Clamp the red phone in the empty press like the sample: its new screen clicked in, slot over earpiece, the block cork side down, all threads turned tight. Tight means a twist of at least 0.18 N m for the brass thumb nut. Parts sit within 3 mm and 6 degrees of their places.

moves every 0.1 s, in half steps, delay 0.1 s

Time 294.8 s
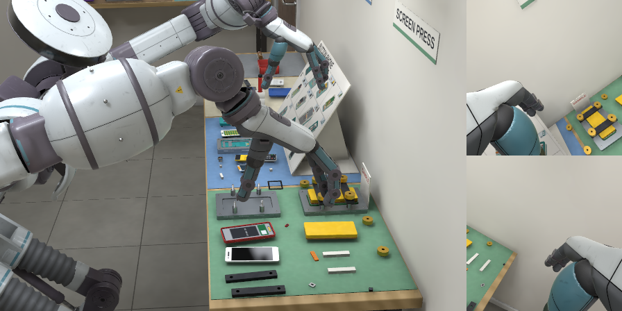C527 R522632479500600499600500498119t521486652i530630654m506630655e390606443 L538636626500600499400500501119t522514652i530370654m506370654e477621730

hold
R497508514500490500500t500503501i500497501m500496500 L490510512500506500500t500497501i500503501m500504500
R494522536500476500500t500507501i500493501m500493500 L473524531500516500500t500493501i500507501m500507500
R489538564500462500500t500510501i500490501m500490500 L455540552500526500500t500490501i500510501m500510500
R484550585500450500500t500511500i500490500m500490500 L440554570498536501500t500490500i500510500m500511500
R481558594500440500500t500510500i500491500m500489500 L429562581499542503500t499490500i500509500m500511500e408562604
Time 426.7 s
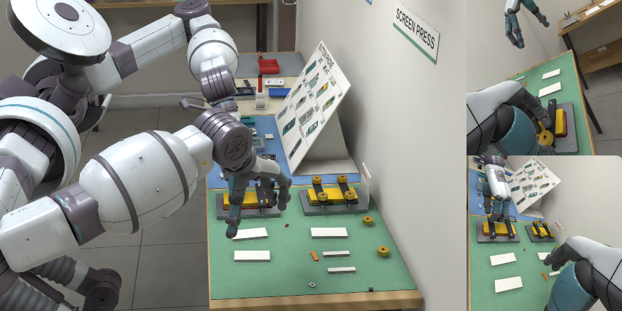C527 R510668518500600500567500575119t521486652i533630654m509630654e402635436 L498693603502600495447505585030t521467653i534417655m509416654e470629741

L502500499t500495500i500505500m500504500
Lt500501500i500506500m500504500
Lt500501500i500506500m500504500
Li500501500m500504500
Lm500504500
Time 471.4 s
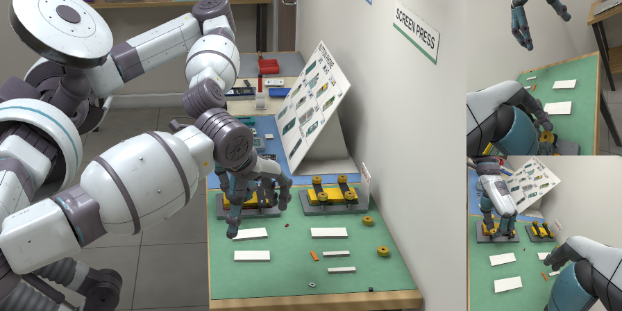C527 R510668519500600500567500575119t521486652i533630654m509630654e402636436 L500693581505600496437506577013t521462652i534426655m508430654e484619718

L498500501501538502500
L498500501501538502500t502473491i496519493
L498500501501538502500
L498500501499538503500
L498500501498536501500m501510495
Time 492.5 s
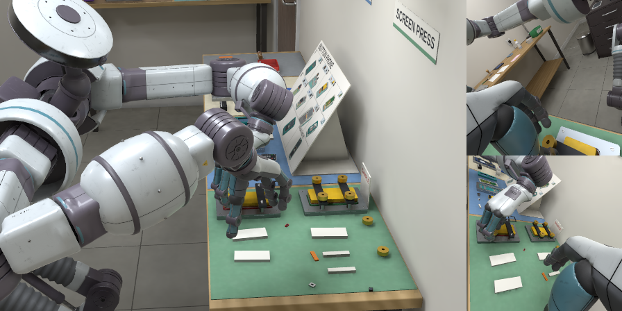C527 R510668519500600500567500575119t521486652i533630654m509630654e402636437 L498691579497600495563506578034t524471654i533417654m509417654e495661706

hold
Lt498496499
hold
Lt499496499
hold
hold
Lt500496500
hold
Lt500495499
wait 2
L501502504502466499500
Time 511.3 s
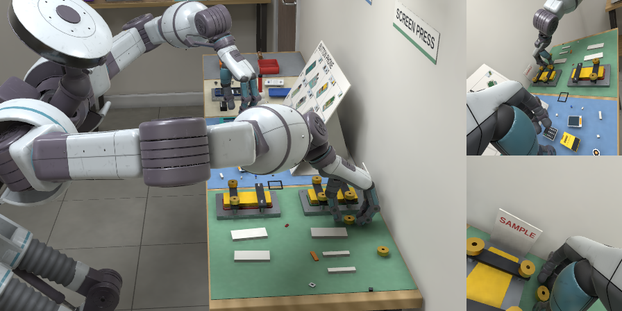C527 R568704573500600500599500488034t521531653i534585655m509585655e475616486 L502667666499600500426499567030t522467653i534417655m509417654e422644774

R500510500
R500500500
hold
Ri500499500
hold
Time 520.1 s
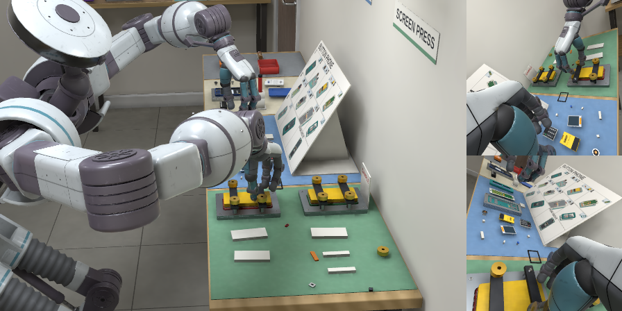C527 R518694591502600504556495583032t531531653i534584655m509583654e456620464 L502667666499600500426499567030t522467653i534417655m509417654e421644774

R526500491t493508499
R523500481t490503500e495510493
R513502476t489497501e489512487
R501504474t490493501e482512481
R493504475t492489502e481508481
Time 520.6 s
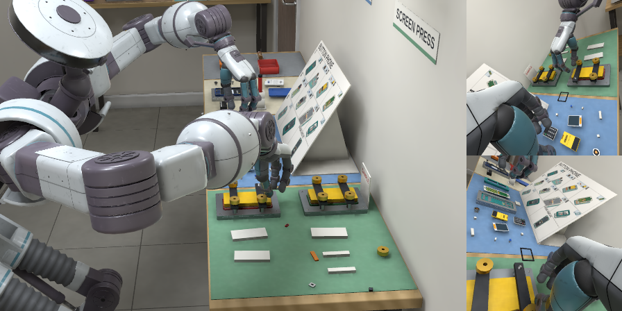C527 R522693588503600504556495583018t520545651i534584655m509583654e454622462 L502667666499600500426499567030t522467653i534417655m509417654e422644774

R484504478t496486502e481510483
R476502487t500485503
R473502497t504487502
R476500509t507492502
R481500518t508498501
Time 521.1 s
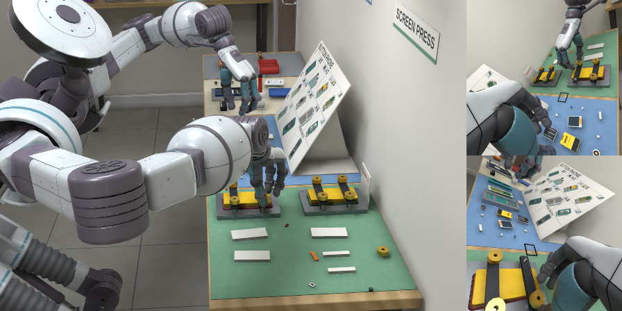C527 R517694585503600504555495583038t516525654i534584655m509583654e451623459 L502667665499600500426499568030t522467653i534417655m509417654e422644773

R489500523t507502500
R499500526t505506500
R509500524t504509499
R518500519t502513499
R526500512t499515498
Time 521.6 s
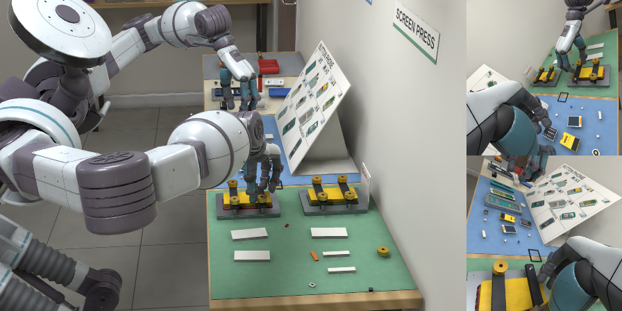C527 R517694591502600504555495583040t528523655i534584655m509583654e455621463 L502667666499600500426499567030t522467653i534417655m509417654e422644773

R530500502t495515497
R528502490t492510498
R525502480t490507498
R514502474t488500500e489512487
R502502471t490495501e482516481
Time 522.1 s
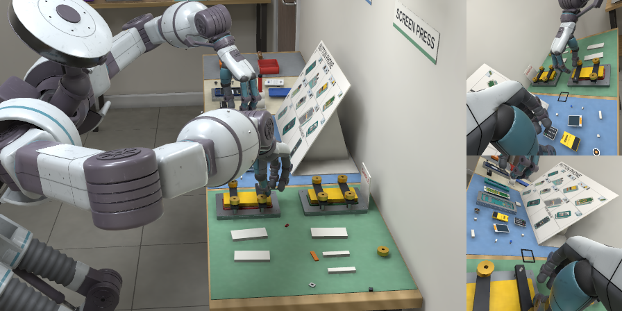C527 R522693589503600504556495583019t523544650i534584655m509583654e455621463 L502668666499600500426499567030t522467653i534417655m509417654e421644774

R493502475t492491502
R482502481t497489502
R477502489t500487503
R473502497t504488503
R476502509t507491502
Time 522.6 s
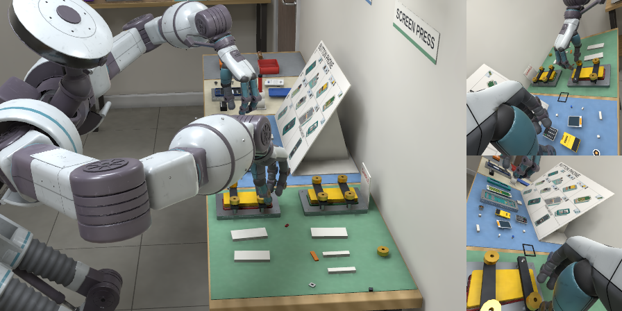C527 R519693584503600504555495583032t512531653i534584655m509583654e451623459 L502667665499600500426499567030t522467653i534417655m509417654e422644773

R481502518t510496501
R489500523t510501501
R499500526t509506500
R509500524t507510499
R518500519t503513499
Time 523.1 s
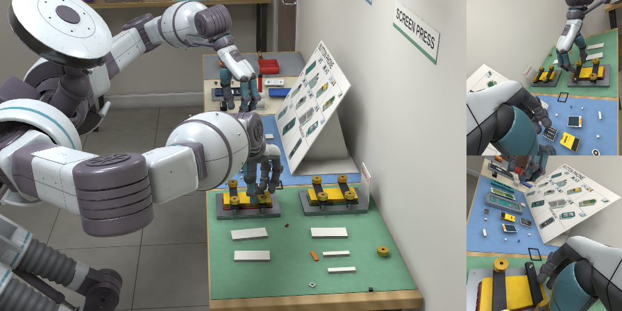C527 R516694590503600504555495583042t526521655i534584655m509583654e454621462 L502667666499600500426499567030t522467653i534417655m509417654e422644773

R523500511t499515498
R528500501t496514498e511506507
R526500491t493510498e504510501
R525500480
R515502476t489500500
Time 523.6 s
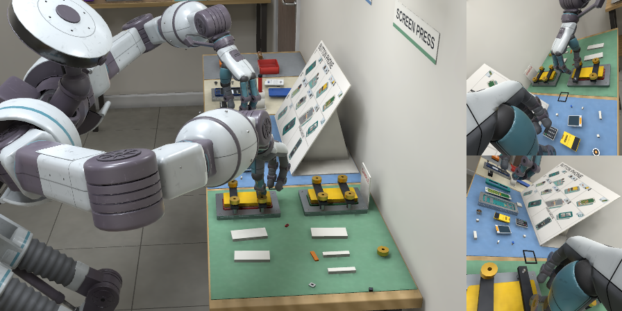C527 R522693590503600504556495583021t528543651i534584655m509583654e456621464 L502668666499600500426499567030t522467653i534417655m509417654e421644774

R503502473t490495501
R493502475t491491502
R484502478t495488502
R476504487t499486503
R473504497t502486503
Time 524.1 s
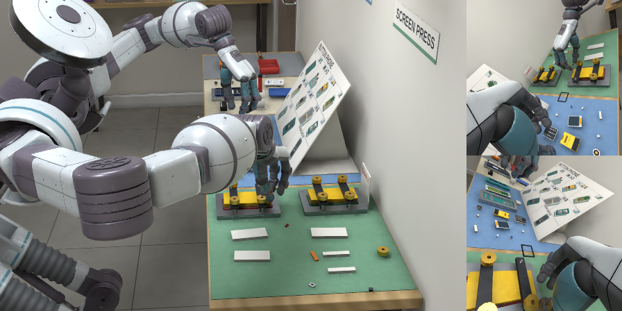C527 R520693585503600504555495583025t512538651i534584655m509583654e451623460 L502667665499600500426499567030t522467653i534417655m509417654e422644773

R475502507t506488502
R478502516t510494501
R482500528t510500500
R489500534t508505500e521494518
R489500529t505508500e518496515
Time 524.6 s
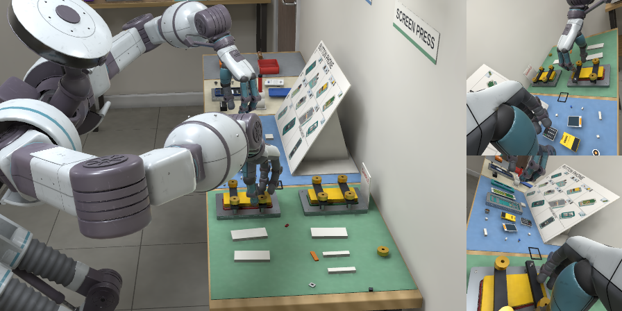C527 R515694589503600504555495583039t523524654i534584655m509583654e453621461 L502667666499600500426499567030t522467653i534417655m509417654e421644773

R490500519t502508499e510496509
R488500496t499505499e491500493
R488500468t497503500e472512476
R501500455t497501500
R518500455
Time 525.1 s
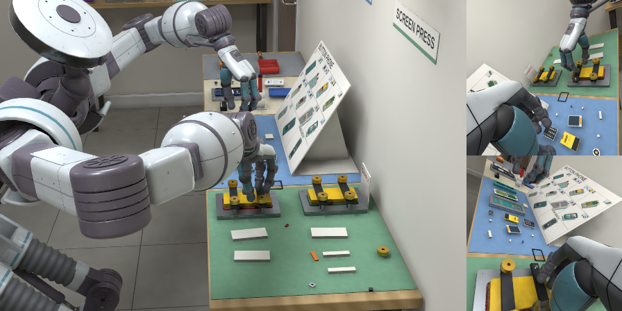C527 R513694586503600504555495583031t522532653i534584655m509583654e450622459 L502667666499600500426500567030t522467653i534417655m509417654e421644774

R521500471
hold
hold
hold
R500500500500496500500
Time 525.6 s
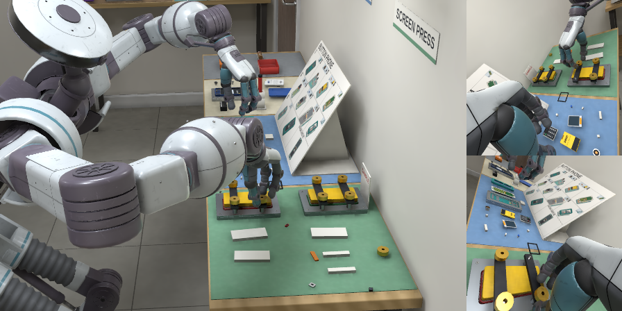C527 R515694583503600504555495583031t522533653i534584655m509583654e448623457 L502667666499600500426499567030t522467653i534417655m509417654e421644774

R500500500500476500500
R502502499500456500500e512536498
R502502499500446500500
R501504497501438502500e529542511
R502502499501432502500t500501500i499498500
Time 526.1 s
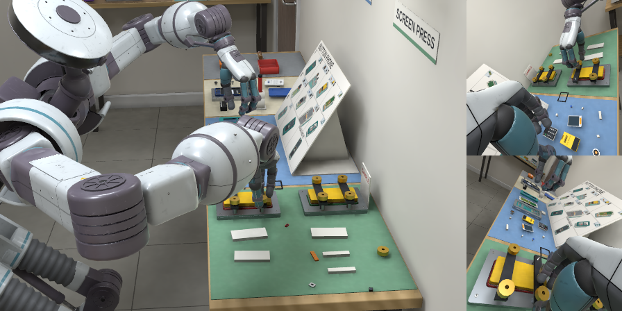C527 R515694582501600505519495598031t522533653i534584655m509583654e452631458 L502667666499600500426499567030t522467653i534417655m509417654e422644773

R500502500501450502500t500504500i499495500m500496500
R501502502500478500500t500505500i500494500m500495500
R500500500t500505500i500494500m500495500
Rt500504500i500494500m500495500
Rt500499500i500494500m500495500
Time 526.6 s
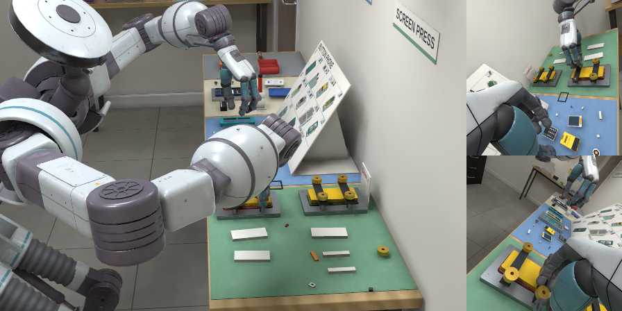C527 R515694582500600505496495600020t522537654i534577655m509577654e456634461 L502667666499600500426499567030t522467653i534417655m509417654e421644774

Rt500502499i500497499m500499500
Rt501514496i499493497m499495497
Rt502526492i498489495m499491495
Rt503531489i497485494m499488494
hold
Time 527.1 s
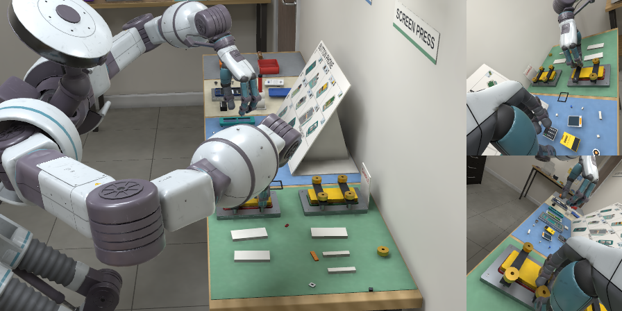C527 R515694582500600505497495600015t522540653i534575655m508575654e456634461 L502667666499600500426499567030t522467653i534417655m509417654e421644774

Ri497484495m499488495
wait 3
R501500502500504500500
R501500502500518500500
R501500502500532500500
R500500500500538500500
R500500500500538500500
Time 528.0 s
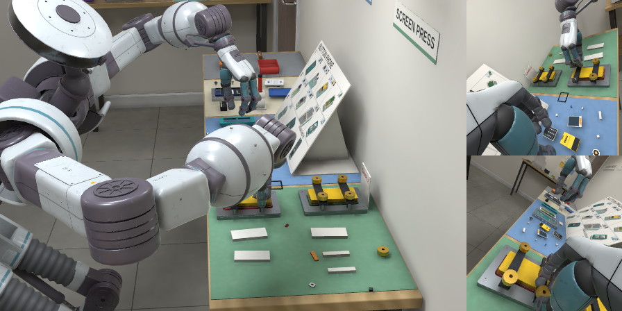C527 R515694582501600505513495599015t522540653i534574655m508575654e453631459 L502667665499600500426499567030t522467653i534417655m509417654e421644774

R500500500500538500500
R500500500499538498500
R501500502499538498500
R503500501500538500500
R502500499500538500500
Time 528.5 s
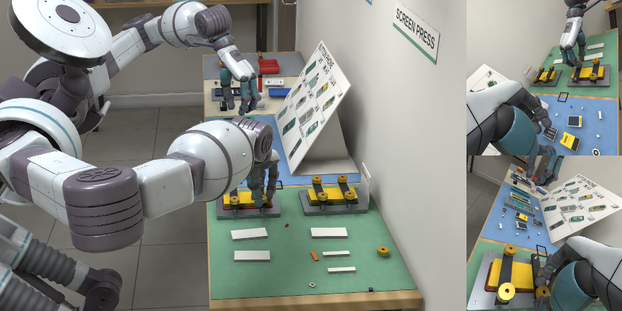C527 R515694582502600504547495588015t522540653i534574655m508575654e448623457 L502667666499600500426499567030t522467653i534417655m509417654e421644774

R500500500499538498500
R502500499499538498500
R502500499500538500500
R502500499500538500500
R502500499500538500500
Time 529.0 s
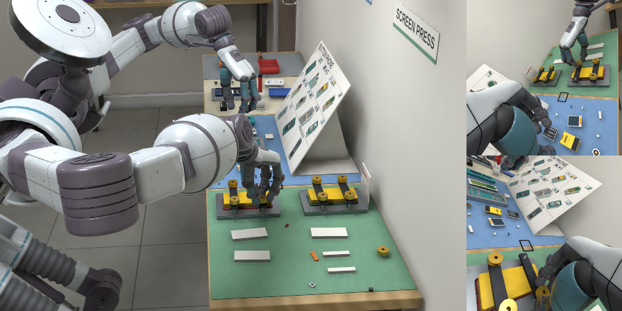C527 R515694582503600504574495567015t522540653i535574655m508575654e448618459 L502667666499600500426499567030t522467653i534417655m509417654e421644774

R502500499498538501500
R500500500497538499500
R502500499499538498500
R502498499500538500500
R500498500500538500500
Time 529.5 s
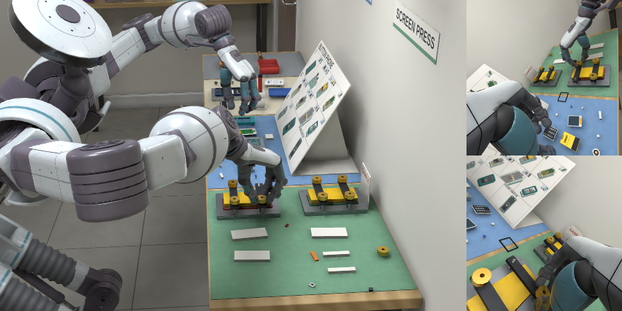C527 R515694583505600503593495537015t522540653i535574655m508575654e453614464 L502667666499600500426499567030t522467653i534417655m509417654e422644774

R500500500500538500500
R500498500498538501500
R500498500498538501500
R500498500498538501500
R500498500500538500500
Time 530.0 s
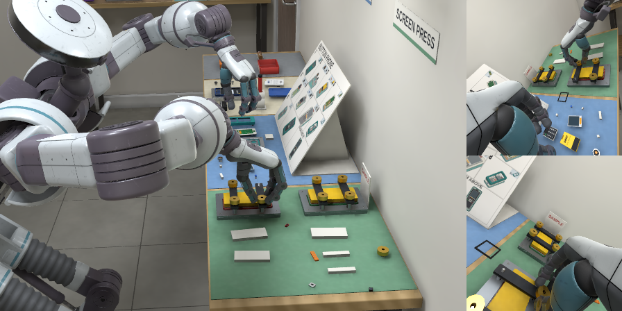C527 R515694583505600501600495502015t522540653i535574655m508575654e460609473 L502667666499600500426499567030t522467653i534417655m509417654e422644774

R500498500500538500500i496484493m500489495
R499498498498538501500
R500498500498536501500
R500498500498536501500
R499498498500538500500
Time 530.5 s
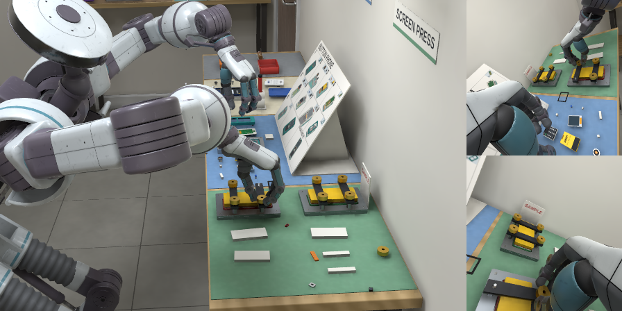C527 R515694583505600500594496467015t522540653i534575654m509575654e468604484 L502668666499600500426499567030t522467653i534417655m509417654e422644774

R498498501499538498500
R498498501498538501500
R499498498498532501500
R497498499498518501500
hold
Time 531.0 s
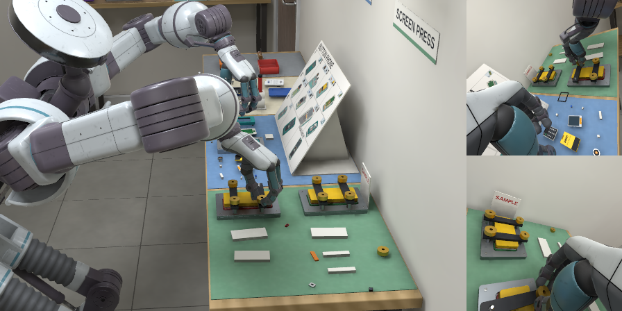C527 R515695583505600499579495438015t522540653i534575654m509575654e474601494 L502668666499600500426499567030t522467653i534417655m509417654e422644774

hold
R499500498500500500500
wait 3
Rt502522493i498487496m500492497
Rt500507498i499496499m500497499
Rt500499500i500501500m500501500
hold
Ri500501500m500501500
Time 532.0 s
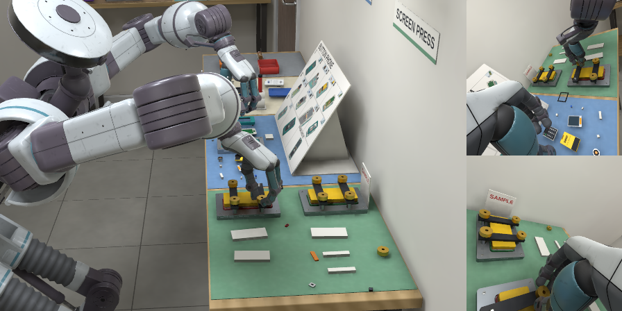C527 R515694583505600498578495437019t521538653i534576655m509576654e474601494 L502667666499600500426499567030t522467653i534417655m509417654e421644774

R498500501t500500499m500501500
Rt500498500i500502500m500503500
Rt500495500i499506499m500507500
Ri499507499
Ri500504500m500503500
R500500500500494500500
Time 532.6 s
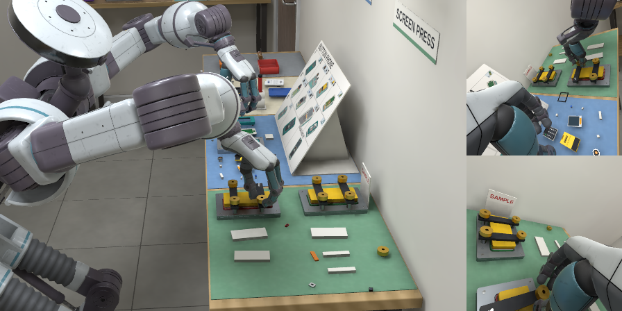C527 R515694583505600498578495437031t522533653i533584654m509583654e474601494 L502667666499600500426499567030t522467653i534417655m509417654e421644774

R500496500498466501500e486530454
R501492497496436501500i500499500e466548419
R502496493498418501500e444548399
R501498496502410499500
R499500498502408499500
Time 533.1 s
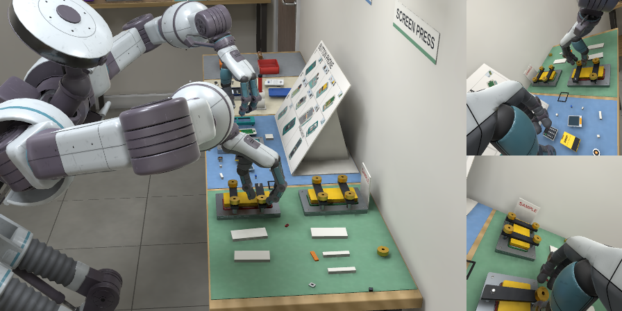C527 R515693583505600498598495482031t522532653i534583654m509583654e463610475 L502667665499600500426500567030t522467653i534417655m509417654e421644774

R501500497502410499500
R502500499504418501500e433540426
R501500497504426501500
R503500497503430501500
R502500499503436501500
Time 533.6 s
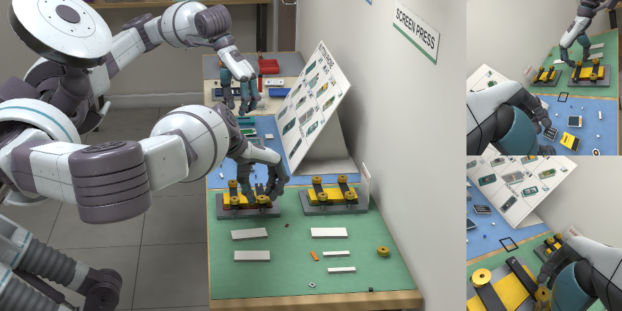C527 R515694582504600501583495555031t522532653i534583654m509583654e449617460 L502667665499600500426499567030t522467653i534417655m509417654e421644774

R503502501503442501500
R503502501504452501500t500502500i500498500m500498500
R504500499504474501500t500504500i500495500m500496500
R502500499503492501500t500504500
Rt500504500i500495500m500496500
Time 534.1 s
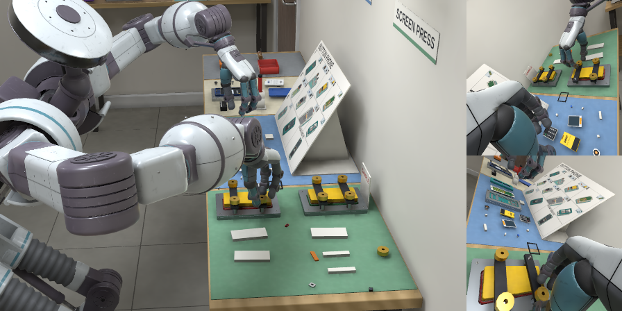C527 R516694582503600505555494583025t522535653i534580655m509580654e447619458 L502668666499600500426499567030t522467653i534417655m509417654e422644774

R500500500500500500500t500499500i500495500m500496500
R500500500i500495500m500496500
Ri500499500m500496500
Ri500501499m500496500
Rm500496500
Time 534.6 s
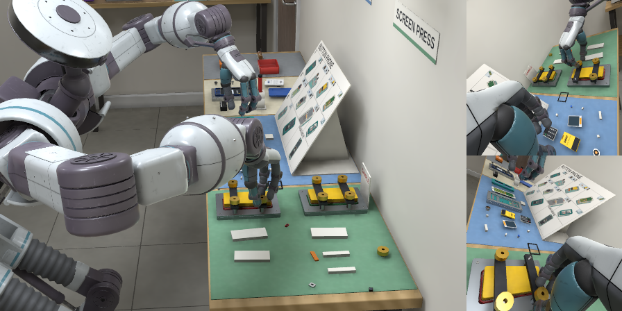C527 R516694583503600505555494583021t521534653i534576655m509574654e447619458 L502667666499600500426499567030t522467653i534417655m509417654e422644774

Rt500507499i499495499m500498499
Rt501515496i499491498m500494497
hold
Rt501516496i499491498m499493497
Rt502518495i498490497m499492496
Rt502519495
Rt502520494i497488496m500490496
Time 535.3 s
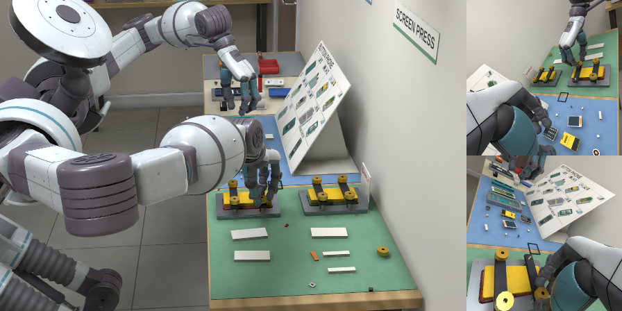C527 R515694583503600505555494583016t522537653i534574655m509573654e447619458 L502667666499600500426499567030t522467653i534417655m509417654e422644774

hold
R500500500500504500500
R500500500498518501500
R500500500498532501500
R500502500500536500500t502521494
R500500500499536498500t502520494m499491496
